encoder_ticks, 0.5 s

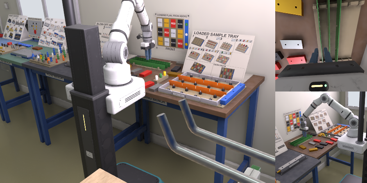R joints -20 45 90 -1 44 -68, 623 199 77, 0 -1 -100, 100 -3 0, 20. Torso joints 555. Base. Camera -989 -978 673, 71 58 -40, 61 -79 -6
1824,2564,3076,2042,2551,1272,20,555,0,0,2048

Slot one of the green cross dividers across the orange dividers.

1803,2617,3054,2044,2519,1292,20,555,0,0,2048
